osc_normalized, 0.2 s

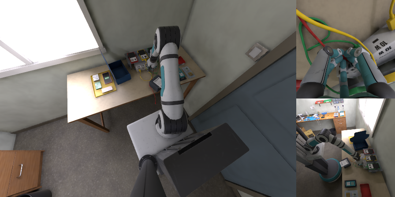R 688 -221 884, 33 -8 -94, 91 -24 34, 16, tips 0 -20 146, 10 -9 143, 11 2 142, -15 7 144, -12 -9 144. Base. Camera -4 157 1666, 42 -21 -89, -44 -90 0

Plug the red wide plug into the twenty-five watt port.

[-0.033, 0.004, -0.013, -0.002, 0.014, 0.006, 0.99, 0.000, 0.000, 0.000, -0.003, -0.008, 0.002, 0.002, -0.009, -0.001, 0.000, 0.000, 0.000, 0.000, 0.000, 0.000, 0.000, 0.000, 0.000]
